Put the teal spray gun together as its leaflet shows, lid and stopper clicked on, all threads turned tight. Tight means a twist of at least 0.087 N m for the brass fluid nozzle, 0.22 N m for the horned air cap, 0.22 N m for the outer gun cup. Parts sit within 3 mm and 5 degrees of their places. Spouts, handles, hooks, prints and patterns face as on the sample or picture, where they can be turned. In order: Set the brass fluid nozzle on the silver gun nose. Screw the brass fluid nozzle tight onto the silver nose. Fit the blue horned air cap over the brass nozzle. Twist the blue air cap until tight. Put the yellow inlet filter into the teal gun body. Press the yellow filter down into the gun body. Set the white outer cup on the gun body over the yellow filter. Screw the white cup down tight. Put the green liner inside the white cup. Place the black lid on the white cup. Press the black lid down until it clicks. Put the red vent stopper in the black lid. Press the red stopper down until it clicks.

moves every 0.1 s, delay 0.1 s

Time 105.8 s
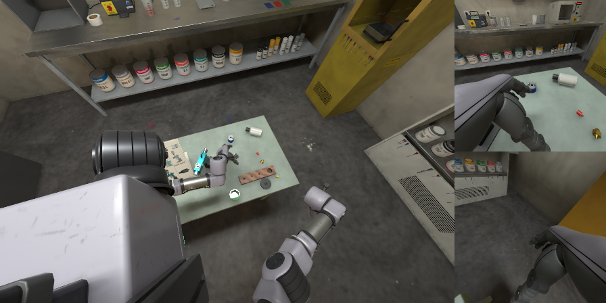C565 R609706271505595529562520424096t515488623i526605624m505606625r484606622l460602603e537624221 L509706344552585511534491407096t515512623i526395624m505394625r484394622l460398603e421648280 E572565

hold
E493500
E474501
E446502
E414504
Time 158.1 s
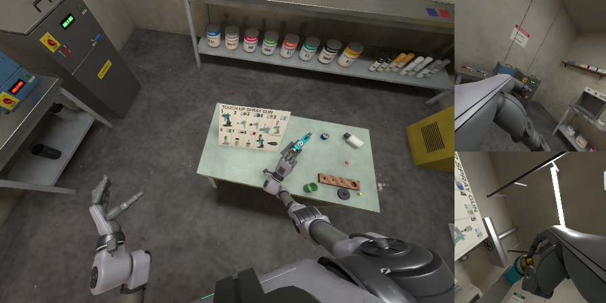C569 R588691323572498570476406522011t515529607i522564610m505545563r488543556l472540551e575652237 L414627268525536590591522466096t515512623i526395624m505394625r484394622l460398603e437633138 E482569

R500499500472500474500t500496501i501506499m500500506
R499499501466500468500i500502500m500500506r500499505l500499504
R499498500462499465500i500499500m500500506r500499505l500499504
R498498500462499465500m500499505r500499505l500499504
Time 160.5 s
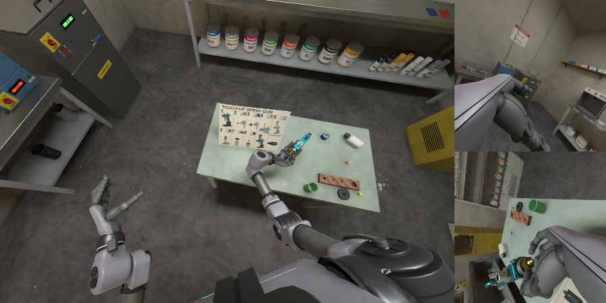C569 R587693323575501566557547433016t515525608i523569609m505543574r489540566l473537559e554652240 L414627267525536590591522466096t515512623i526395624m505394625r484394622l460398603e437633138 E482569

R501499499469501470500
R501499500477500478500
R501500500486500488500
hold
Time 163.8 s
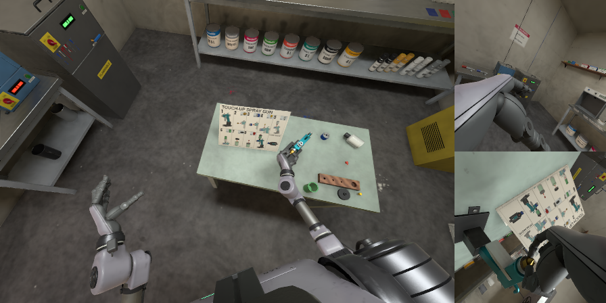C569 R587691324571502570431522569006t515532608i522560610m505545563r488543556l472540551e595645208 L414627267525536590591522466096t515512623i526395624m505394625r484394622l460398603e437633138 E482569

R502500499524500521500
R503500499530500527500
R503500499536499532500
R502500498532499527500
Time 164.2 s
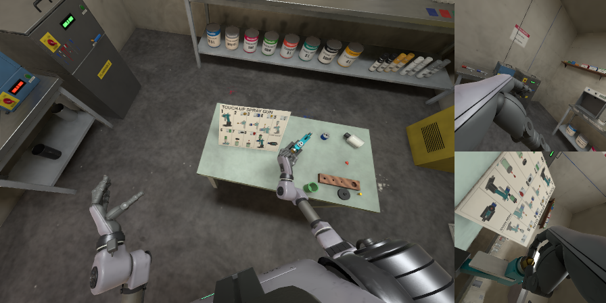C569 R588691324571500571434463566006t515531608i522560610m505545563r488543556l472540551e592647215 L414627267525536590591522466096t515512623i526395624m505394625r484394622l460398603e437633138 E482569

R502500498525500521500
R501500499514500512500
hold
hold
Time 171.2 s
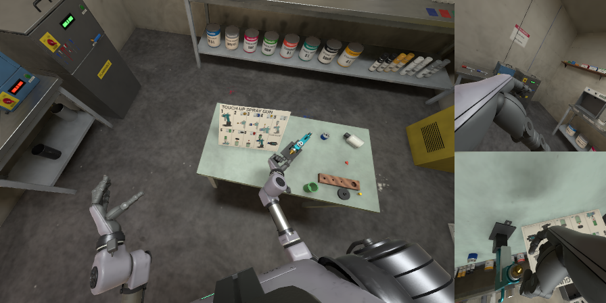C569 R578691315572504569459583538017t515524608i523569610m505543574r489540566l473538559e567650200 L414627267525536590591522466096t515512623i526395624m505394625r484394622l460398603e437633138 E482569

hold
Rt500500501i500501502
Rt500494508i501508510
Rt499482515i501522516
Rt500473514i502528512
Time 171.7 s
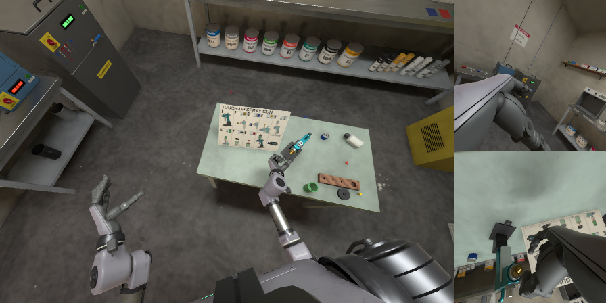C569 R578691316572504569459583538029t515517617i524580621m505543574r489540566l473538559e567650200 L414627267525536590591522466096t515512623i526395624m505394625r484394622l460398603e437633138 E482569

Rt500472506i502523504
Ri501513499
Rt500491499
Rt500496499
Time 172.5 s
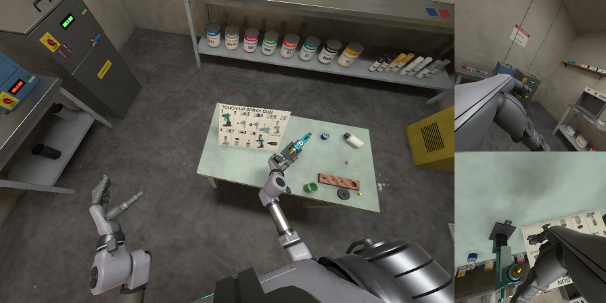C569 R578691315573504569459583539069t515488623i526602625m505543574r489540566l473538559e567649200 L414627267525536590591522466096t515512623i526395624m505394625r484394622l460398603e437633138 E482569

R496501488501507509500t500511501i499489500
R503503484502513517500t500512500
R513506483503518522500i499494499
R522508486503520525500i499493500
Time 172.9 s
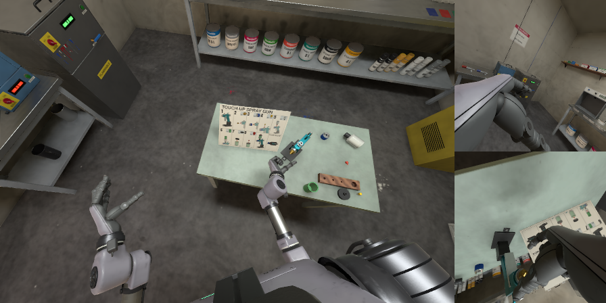C569 R579693308581520555449570550048t515504626i524590626m505543574r489540566l473538559e566648196 L414627267525536590591522466096t515512623i526395624m505394625r484394622l460398603e437633138 E482569

R529509490503520526500t500502498
R533510494503521526500t500503500i500495500
R536510497503521526500t500506500i500496500
R537511500504521526500
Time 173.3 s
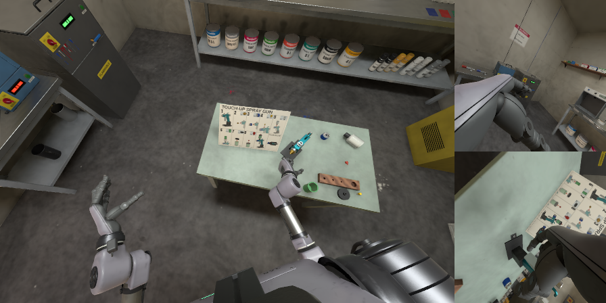C569 R593699304580551531445546570041t515507624i524583626m505543574r489540566l473538559e584646198 L414627267526536590591522466096t515512623i526395624m505394625r484394622l460398603e437632138 E482569

R538511503504520526500i500499500
R539512506503521526500t500504500i499494499r500500499
R540513508503521526500t500499500i500500499r500499500
R540514510504521527500t500500501i500501500r500499500
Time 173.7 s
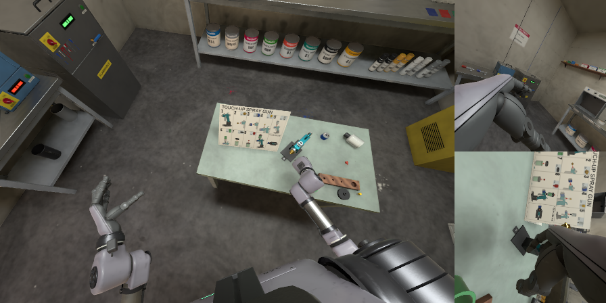C569 R610705306561578511456521587034t515511624i523579625m505543574r489540566l473538559e610636206 L414627267526536590591522465096t515512623i526395624m505394625r484394622l460398603e437632138 E482569

R539514511504520526500t500499500i500503501
R539514513503520526500
R537515514503520526500r500501500
R537515515503520525500
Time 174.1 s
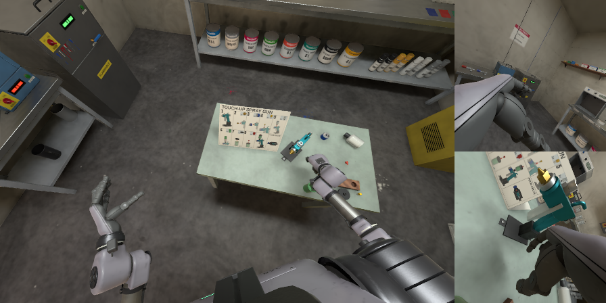C569 R626713311528596502481504598037t515510624i524582626m505543574r489540566l473538559e624626216 L414627267526536590591522466096t515512623i526395624m505394625r484394622l460398603e437633138 E482569

R532513512503517521500
R526510508503514516500
R516506503502508510500
R506503501501503504500
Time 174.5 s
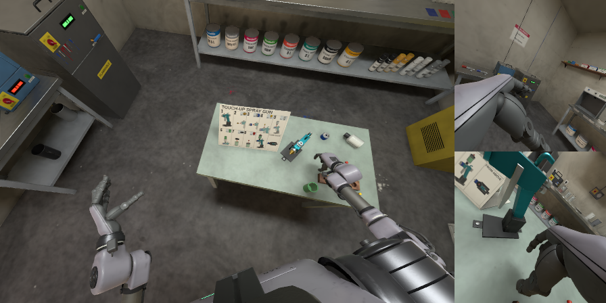C569 R636717315503600502501497600037t515510624i524582626m505543574r489540566l473538559e626624222 L414627267525536590591522466096t515512623i526395624m505394625r484394622l460398603e437633138 E482569

hold
hold
hold
B502497500
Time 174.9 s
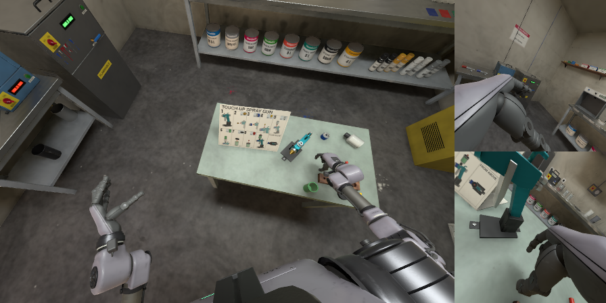C569 R636717315503600503501497600037t515510624i524582626m505543574r489540566l473538559e626625223 L414627267525536590591522466096t515512623i526395624m505394625r484394622l460398603e437633138 E482569

B508491500
B517481500
B525472500
B531463500
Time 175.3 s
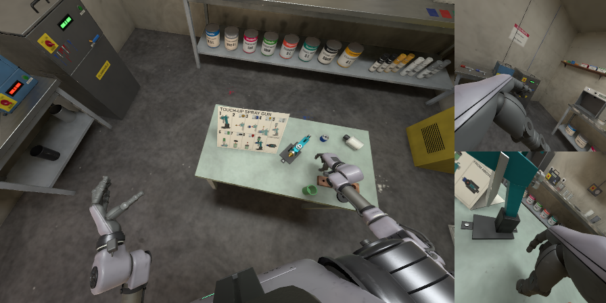C569 R637718318503600503501497600037t515510624i524582626m505543574r489540566l473538559e627625226 L415628270525536590591522466096t515512623i526395624m505394625r484394622l460398603e438633141 E482569

B535458500
B539455500
B540454500
B540454500
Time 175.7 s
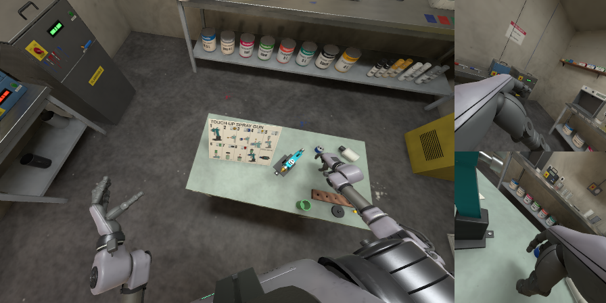C569 R642716321503600503501497600037t515510624i524582626m505543574r489540566l473538559e632623228 L420626274525536590591522466096t515512623i526395624m505394625r484394622l460398603e443631144 E482569

B537457500
B533461500
B527468500
B520476500
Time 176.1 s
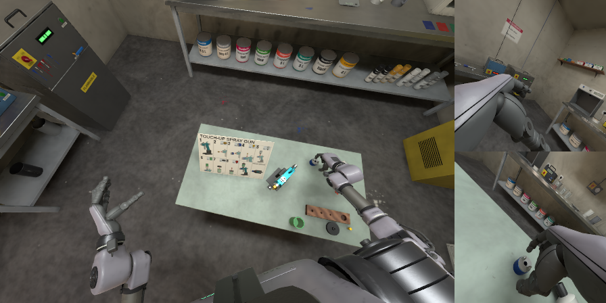C568 R638715323503600503500497600037t515510624i524582626m505543574r489540566l473538559e629622230 L416625272524536590592522467096t515512623i526395624m505394625r484394622l460398603e441630142 E482569

B511487500
hold
hold
hold
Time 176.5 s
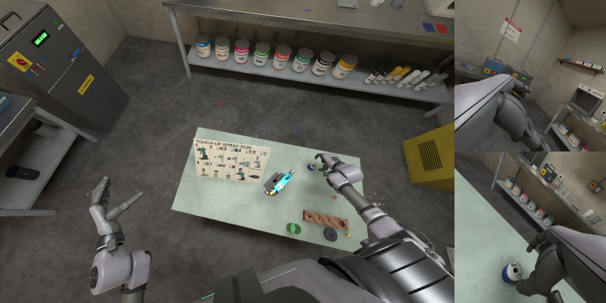C568 R638717314503600503501497600037t515510624i524582626m505543574r489540566l473538559e628624222 L416627266525536590592522466096t515512623i526395624m505394625r484394622l460398603e439632136 E482569

hold
hold
hold
R501508501500502501500
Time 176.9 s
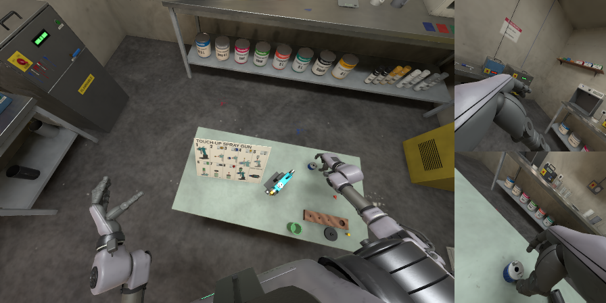C568 R638717315503600503501497600037t515510624i524582626m505543574r489540566l473538559e628624222 L416627266525536590592522466096t515512623i526395624m505394625r484394622l460398603e439632137 E482569

R502516502500504501500
R502523503500505502500
R503527503500505502500
R502525502
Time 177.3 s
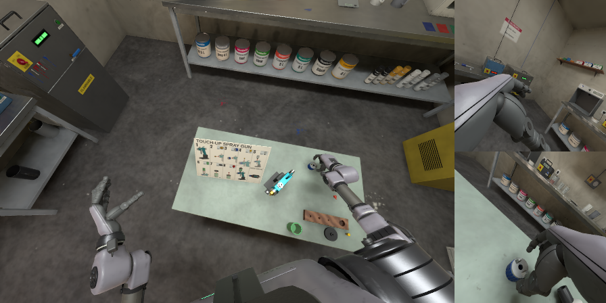C568 R639726316500600503508497600037t515510624i524582626m505543574r489540566l473538559e621631227 L416627266525536590592522466096t515512623i526395624m505394625r484394622l460398603e439632137 E482569

R500521501
R500514500
R500507501
R501503500
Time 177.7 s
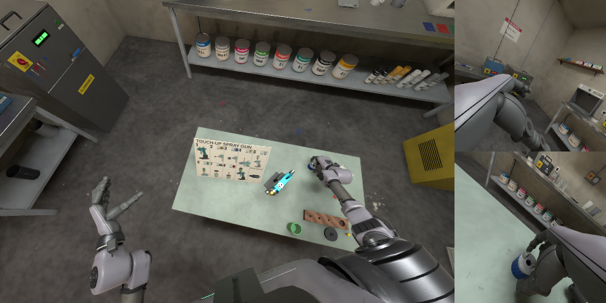C568 R639733316500600503508497600037t515510624i524582626m505543574r489540566l473538559e616635231 L416627266525536590592522466096t515512623i526395624m505394625r484394622l460398603e439632137 E482569

hold
hold
R500500500
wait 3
R500499499
hold
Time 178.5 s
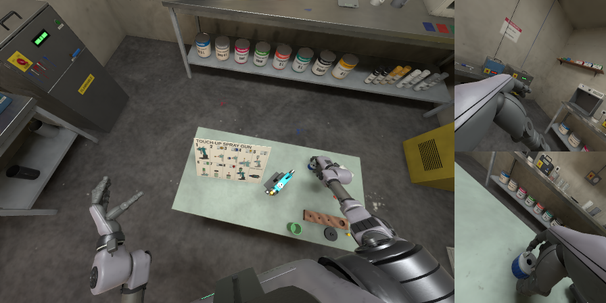C568 R639733316500600503508497600037t515510624i524582626m505543574r489540566l473538559e616635231 L416627267525536590592522466096t515512623i526395624m505394625r484394622l460398603e439632137 E482569

R500500500
hold
hold
Rt500503500i500497500
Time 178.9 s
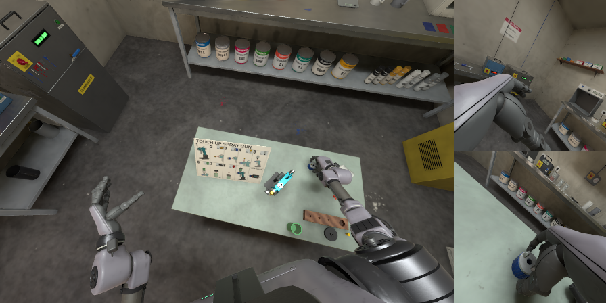C568 R639733316500600503508497600036t515511624i524581626m505543574r489540566l473538559e616635231 L416627266525536590592522466096t515512623i526395624m505394625r484394622l460398603e439632137 E482569

Rt500505500i500495500
Ri500495500
Rt500504500i500495500
Rt500503500i500494500
R500500500500501500500t500503500i500494500
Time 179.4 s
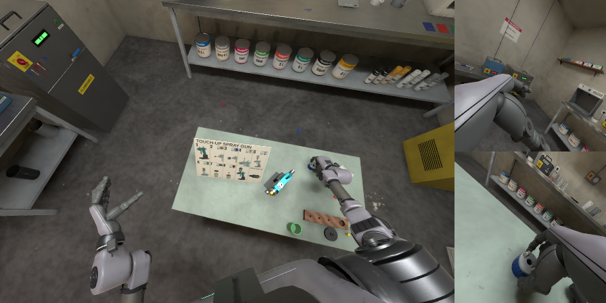C568 R639733316500600503508497600028t515516624i523575626m505543574r489540566l473538559e616635231 L416627266525536590592522466096t515512623i526395624m505394625r484394622l460398603e439632137 E482569

Rt500504500i500497500
Ri499495499
Rt501513498i499487497m500500498r500500497l500500498
Rt502521496i499479494m500500497
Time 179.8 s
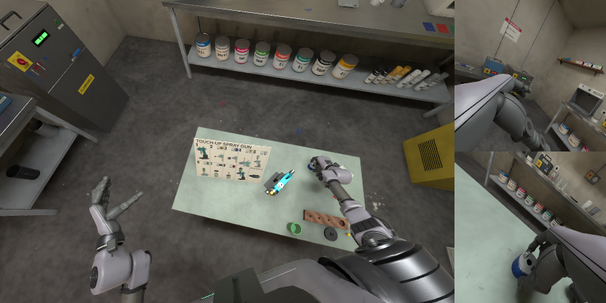C568 R639733316500600503509497600025t515517624i523572626m505543573r489540565l473538559e616635230 L416627266525536590592522466096t515512623i526395624m505394625r484394622l460398603e439632137 E482569

R500499500t502522495i498479493m500500497r500500497l500500497
R500494500t503523495i498477493m500500497r500500497
R500488500500499499500m500500497l500500498
R499480500498497497500m500500497r500500497l500500498
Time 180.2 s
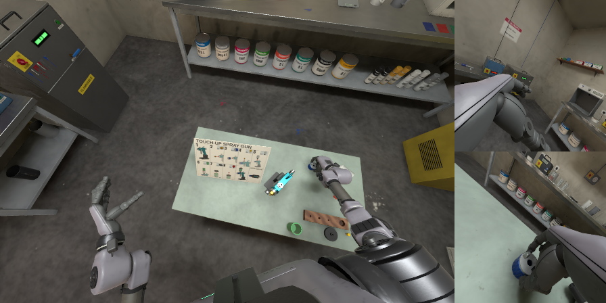C568 R639731316500600503509497600024t513518624i523571625m505543570r489540562l473538556e617634229 L416627266525536590592522466096t515512623i526395624m505394625r484394622l460398603e439632137 E482569

R498474499496493493500m500500497r500500497l500500498
R496469498494486486500
R492467496491480480500t505523495m500500497r500501497l500501498
R490468495489477477500
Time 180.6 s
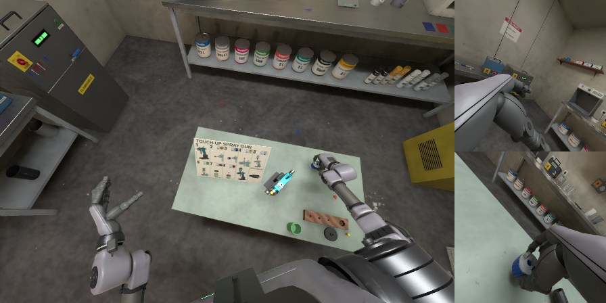C568 R638719315517599496493505600024t513518624i523571625m505543566r489540558l473538554e625627223 L416627266525536590591522466096t515512623i526395624m505394625r484394622l460398603e439632137 E482569

R490470494488476476500
R490473492488477477500m500501498r500501499l500501499
R489473491488476476500
R489475490488476476500
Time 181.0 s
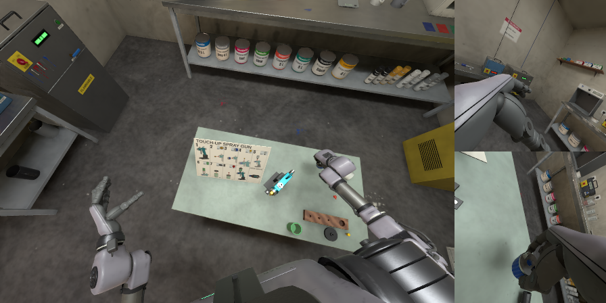C568 R634703311558582494462533586024t514518624i523571625m505544563r488542556l472539552e629623221 L416627267525536590592522466096t515512623i526395624m505394625r484394622l460398603e439632137 E482569

R489476490488477477500
R489476489488477476500
R490476489489477476500
R489476488489477476500
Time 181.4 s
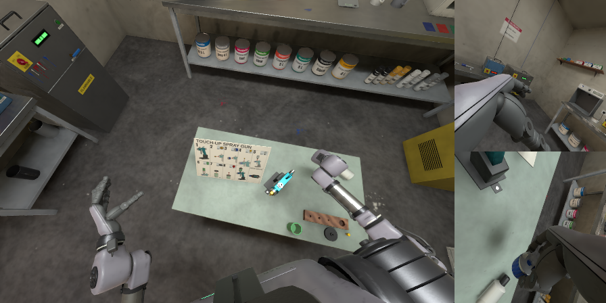C568 R631693308581559505453559566025t514518624i523571625m505544563r488542556l472539552e625626216 L416627267525536590592522466096t515512623i526395624m505394625r484394622l460398603e439632137 E482569

R491477488488477476500
R491477488488477476500
R491477487489477476500
R491476486489476475500
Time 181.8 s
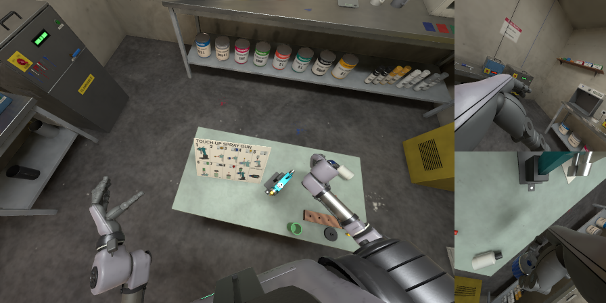C568 R627680303591527532463586534025t514518624i523571625m505544563r488542556l472539552e618631208 L416627267525536590592522466096t515512623i526395624m505394625r484394622l460398603e439632137 E482569

R492475486488476475500
R493475487488476475500
R494475487489477476500
R494474486489477476500
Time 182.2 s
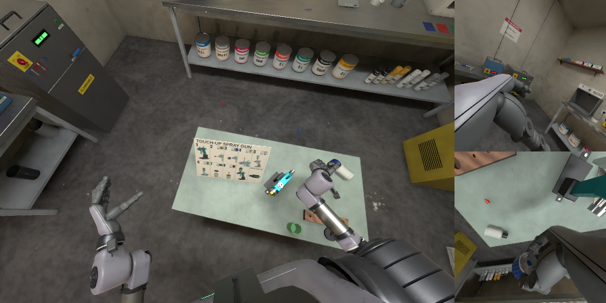C568 R623668298579503561490599508025t514518624i523571625m505544563r488542556l472539552e615630197 L416627267525536590591522466096t515512623i526395624m505394625r484394622l460398603e439632137 E482569

R494474487490478477500
R495477490492482481500
R496483494494488487500
R498490497497494493500t505523495m500501500r500501500l500501499
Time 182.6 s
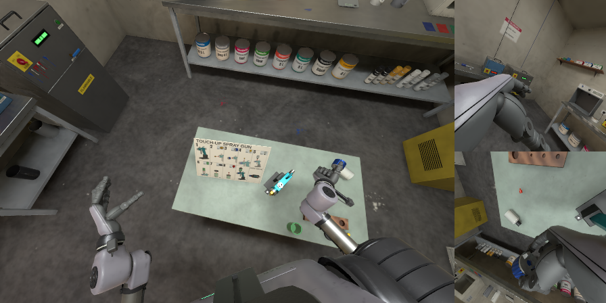C568 R620658294559493580517598496025t514518624i523571625m505544563r488542556l472539552e619622189 L416627267525536590591522466096t515512623i526395624m505394625r484394622l460398603e439632137 E482569

hold
hold
R500501500500500500500
B500501500
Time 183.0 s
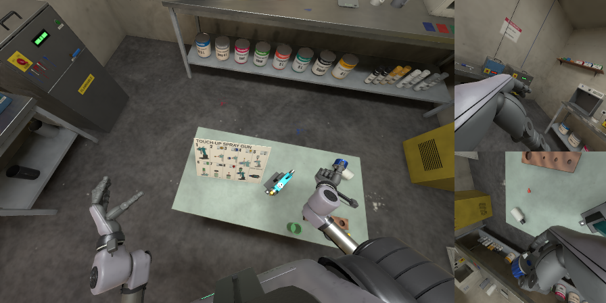C568 R620657293557492581519598496025t515518624i523571625m505545563r488543556l472540551e620622189 L416627266525536590591522466096t515512623i526395624m505394625r484394622l460398603e439632137 E482569

B499507500
B499517500
B498529500
B498540499
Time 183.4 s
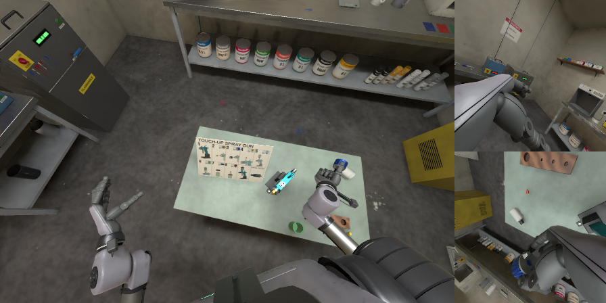C569 R611656290558492581520598496025t515518624i523571625m505545563r488543556l472540551e610621186 L407625265526536590591522465096t515512623i526395624m505394625r484394622l460398603e429631135 E482569

B498549499
B497556500
B497561500
B497564499
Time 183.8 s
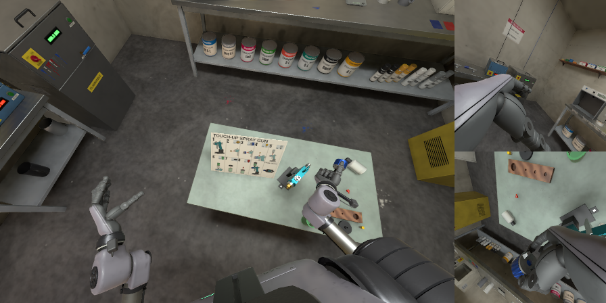C568 R612660292557492582519598496025t515518624i523571625m505545563r488543556l472540551e612625188 L408630265525536590592522466096t515512623i526395624m505394625r484394622l460398603e431635135 E482569

B497564499
B497560499
B497556499
B497550500
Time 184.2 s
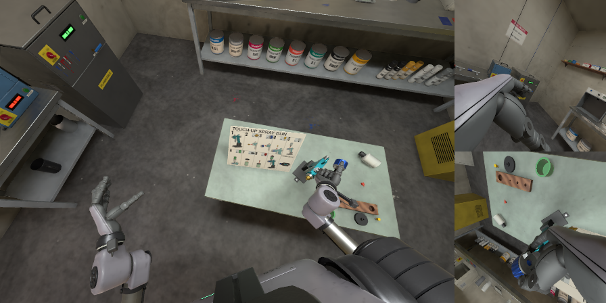C569 R614657290558492581519598496025t515518624i523571625m505545563r488543556l472540551e613622186 L410627264525536590591522466096t515512623i526395624m505394625r484394622l460398603e433632134 E482569

B498542500
B499530500
B499519500
hold
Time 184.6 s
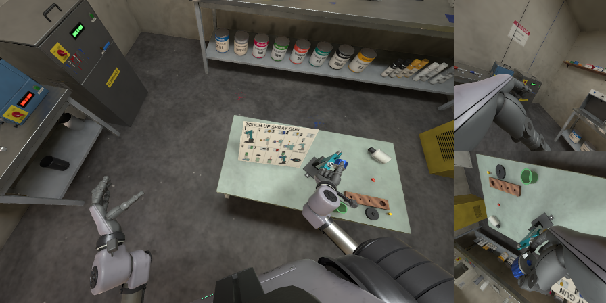C568 R616654296558492581519598496025t515518624i523571625m505545563r488543556l472540551e616618192 L413623270525536590591522466096t515512623i526395624m505394625r484394622l460398603e436628140 E482569

hold
hold
hold
hold
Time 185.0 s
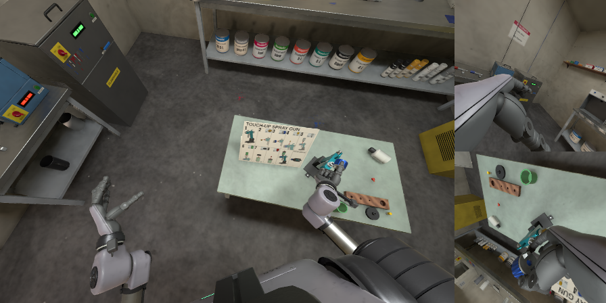C568 R618657295558492581519598496025t515518624i523571625m505545563r488543556l472540551e618622190 L414627269525536590591522466096t515512623i526395624m505394625r484394622l460398603e437632139 E482569

hold
R497509497498501498500
R493519493495503496500
R486531488492505494500
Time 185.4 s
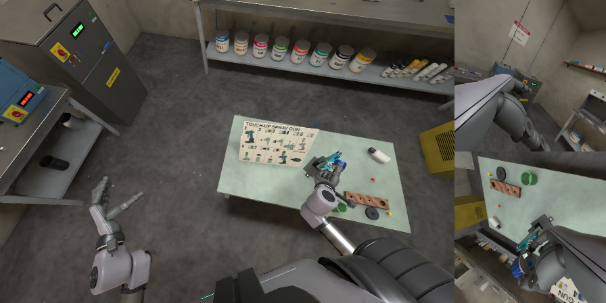C568 R617661293559493580522597492025t515518624i523571625m505545563r488543556l472540551e610627188 L414627269525536590591522466096t515512623i526395624m505394625r484394622l460398603e437632139 E482569

R482539485489507492500
R480545483487508491500
R481545484486508490500
R485541488487507490500
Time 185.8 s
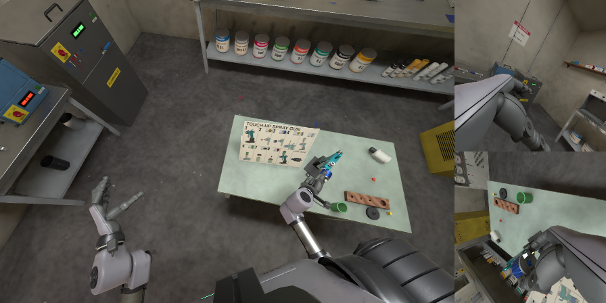C569 R609680286567499574533590471025t515518624i523571625m505545563r488543556l472540551e583640186 L414627269525536590591522466096t515512623i526395624m505394625r484394622l460398603e437632139 E482569

R491536494488507492500
R502525502490506493500
R510513509493504495500
R511506510496503498500
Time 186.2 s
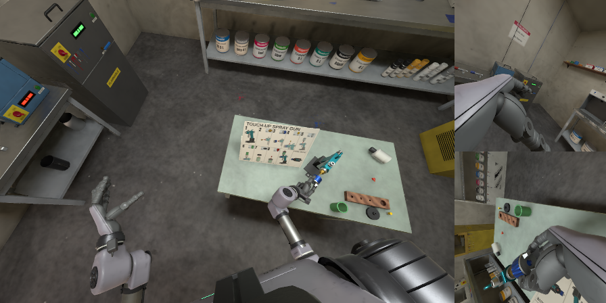C569 R610692287574501568540580455025t515518624i523571625m505545563r488543556l472540551e576646195 L414627269525536590591522466096t515512623i526395624m505394625r484394622l460398603e437632139 E482569

R508502508
R504501503499500500500
hold
R500499500
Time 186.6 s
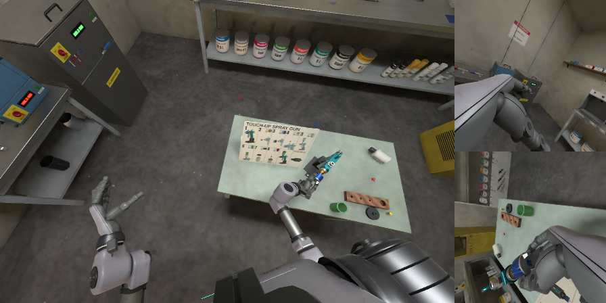C568 R611692288574502567540579454025t515518624i523571625m505545563r488543556l472540551e578646198 L414627269525536590591522466096t515512623i526395624m505394625r484394622l460398603e437632139 E482569

hold
hold
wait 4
R503500503
R506500505501499500500
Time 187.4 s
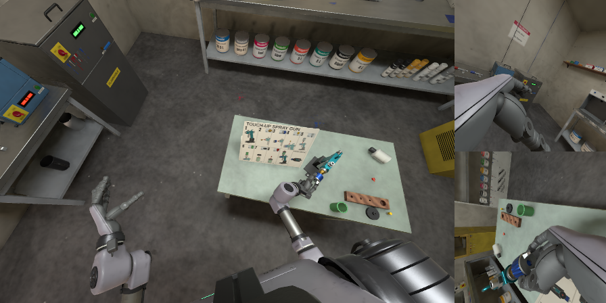C568 R612692289574502567540579454025t515518624i523571625m505545563r488543556l472540551e578647198 L414627269525536590591522466096t515512623i526395624m505394625r484394622l460398603e437632139 E482569

R509500508
R511500509
R510500509
R507500507
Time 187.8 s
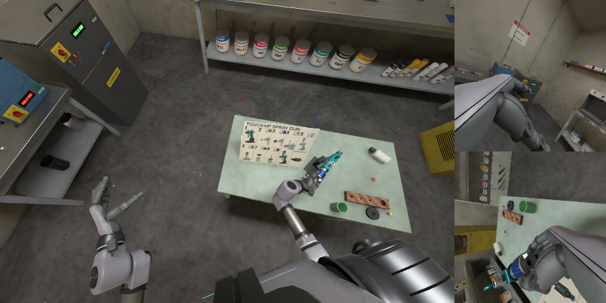C569 R616692292573501568540580455025t515518624i523571625m505545563r488543556l472540551e582647201 L414627269525536590591522466096t515512623i526395624m505394625r484394622l460398603e437632139 E482569

R503500503
hold
R500500500
Ri498479494
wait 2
